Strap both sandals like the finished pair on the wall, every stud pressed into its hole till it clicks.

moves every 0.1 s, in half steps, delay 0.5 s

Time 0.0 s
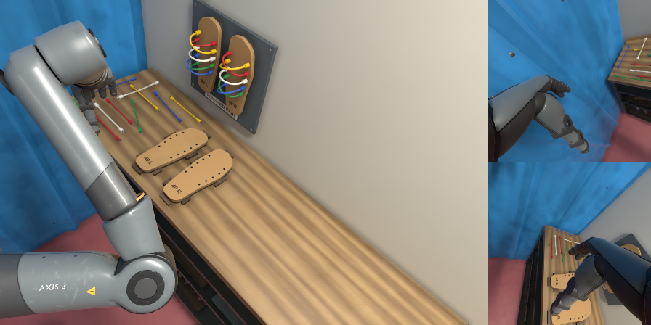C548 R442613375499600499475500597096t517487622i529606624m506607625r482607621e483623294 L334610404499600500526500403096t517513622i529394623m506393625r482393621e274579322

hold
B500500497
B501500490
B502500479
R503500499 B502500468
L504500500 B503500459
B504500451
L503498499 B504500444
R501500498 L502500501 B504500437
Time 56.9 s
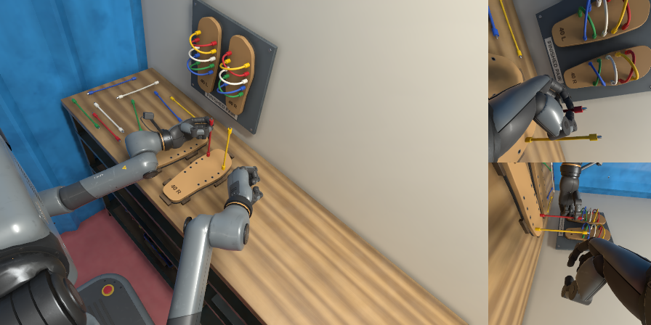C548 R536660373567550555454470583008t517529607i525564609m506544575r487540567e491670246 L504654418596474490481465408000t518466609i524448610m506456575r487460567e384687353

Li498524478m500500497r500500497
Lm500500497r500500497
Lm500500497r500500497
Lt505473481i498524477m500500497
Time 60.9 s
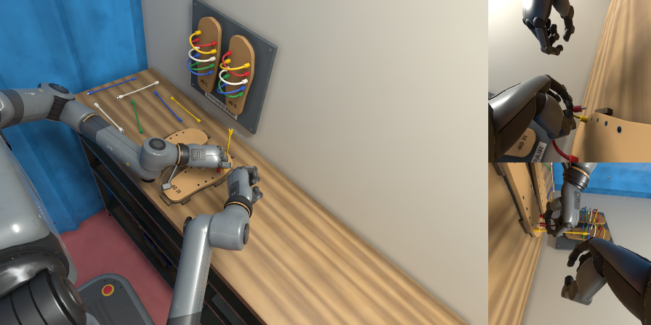C548 R536660373567550555454470583008t517529607i525564609m506544575r487540567e491670246 L514678402549569554413544522000t518463607i524450608m506455563r486458556e390649423

L500498500500500500500
hold
hold
hold
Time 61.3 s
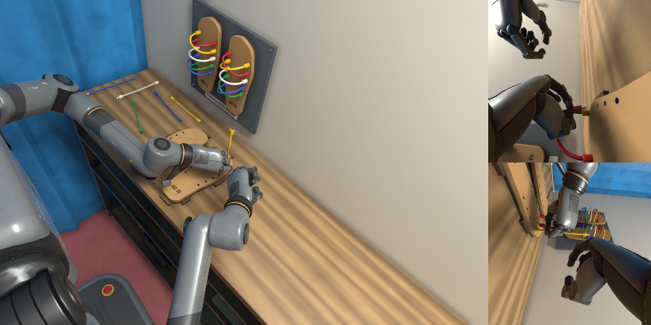C548 R536660373567550555454470583008t517529607i525564609m506544575r487540567e491670246 L516678404548560564413529539000t518463607i524450608m506455563r486458556e393644425

L501498498505500496500
L502498496511500492500
L502500496515500490500
L504504497513500489500
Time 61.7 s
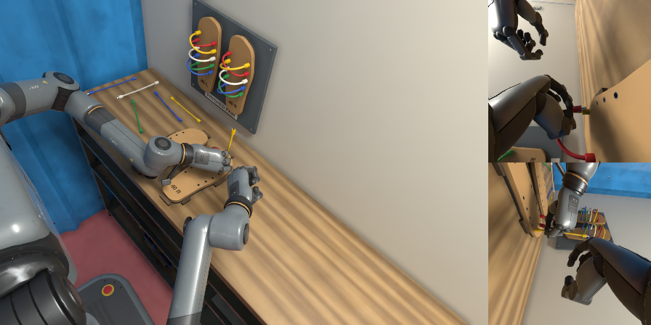C548 R536660373567550555454470583008t517529607i525564609m506544575r487540567e491670246 L515678404548560564413528539000t518463607i524450608m506455563r486458556e393644425

L504506497508500493500
L501510498
L500510500
L500510500e502498501
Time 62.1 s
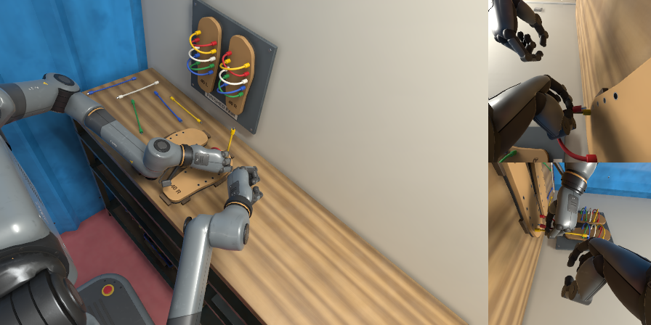C548 R536660373567550555454470583008t517529607i525564609m506544575r487540567e491670246 L516678403550555567414529541000t518463607i524450608m506455563r486458556e393647424

L500510500
L500508500
L498508499
L498506499
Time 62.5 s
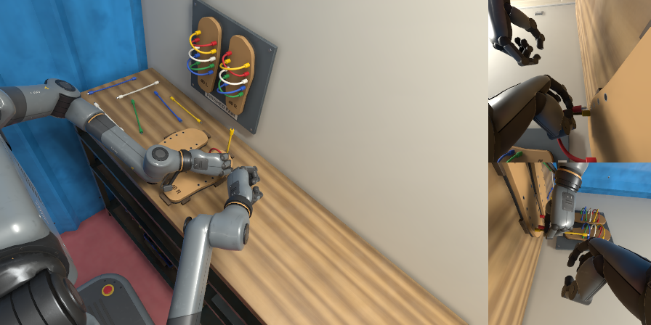C548 R536660373567550555454470583008t517529607i525564609m506544575r487540567e491670246 L516679403553549569415531542000t518463607i524450608m506455563r486458556e393649422

L497506496497500501500
L495506493495500504500
L491508491494500506500
L491510491495500504500
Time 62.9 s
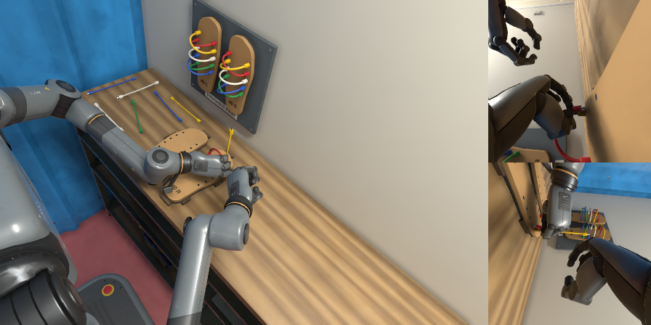C548 R536660373567550555454470583008t517529607i525564609m506544575r487540567e491670246 L516681403553549569415531542000t518463607i524450608m506455563r486458556e393649422

L492510494496500503500
hold
hold
L496514500
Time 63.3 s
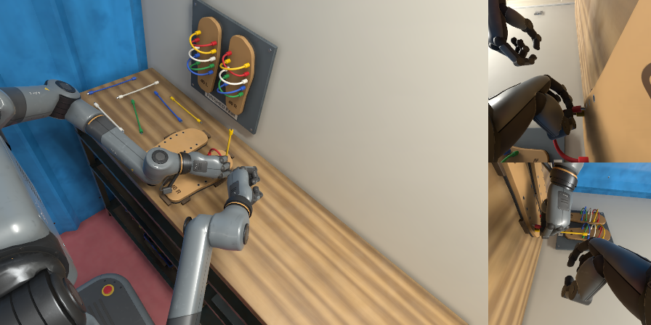C548 R536660373567550555454470583008t517529607i525564609m506544575r487540567e491670246 L516681402552551568414531542000t518463607i524450608m506455563r486458556e393649423

L495518502
L493522501
L494524499i498525477
L494524499
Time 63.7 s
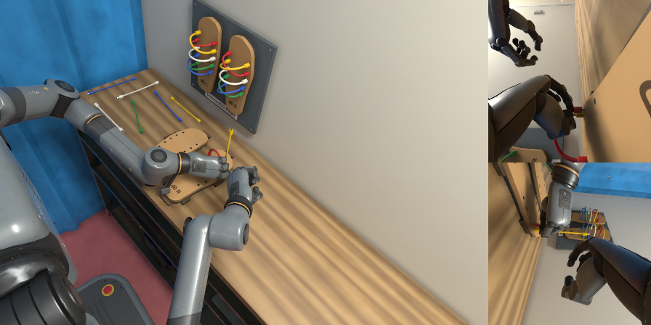C548 R536660372567550555454470583008t517529607i525564609m506544575r487540567e491670246 L515681402551553567414531541000t518463607i524450609m506455563r486458556e393649423

hold
hold
R502496501504502509500t500496500i500504500 L496508500t505474482i498524478
R503492499507506522500i500505500 L496500500t503482489i499516486m500501503r500501503
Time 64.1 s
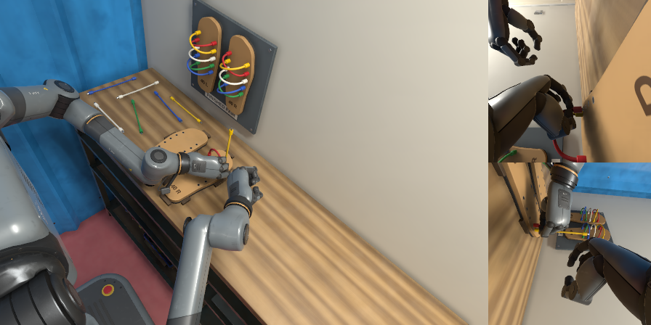C548 R536660372567550555454470583008t517529607i525564609m506544575r487540567e491670246 L515683402551553567414531541000t518462607i524450609m506455563r486458556e392650422

R503486499512510538500t500496500 L496498500t500497497i500499496m500502507r500500506
R504480497517512550500 Lt499507500i501487500m500501511r500501507
R504478497521512559500 Lt499509501i501486501m500501508r500501506
R503478499522514561500 Lt500510502i501487502m500500505r500501505
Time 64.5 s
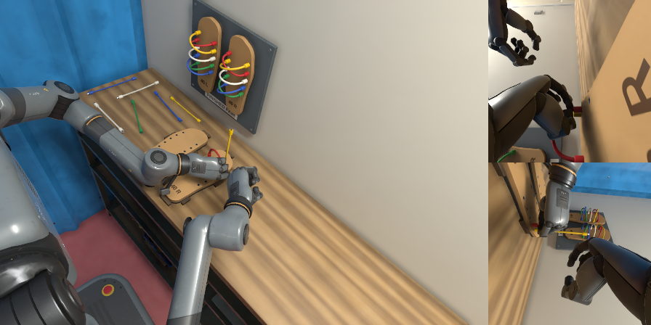C548 R536660372567550555454469583008t517529607i525564609m506544575r487540567e490671247 L515683402552553567414531541000t518462607i524450609m506455563r486458556e392650422

R501482503523514564500 L497498494t500505501i500495501r500501503
R500484504523514564500e466530548 L492498489t500501500i500501500
R499486506523514564500e462530550 L483492477i500502500
R497488510523514564500e462524550 L476482469500502500500
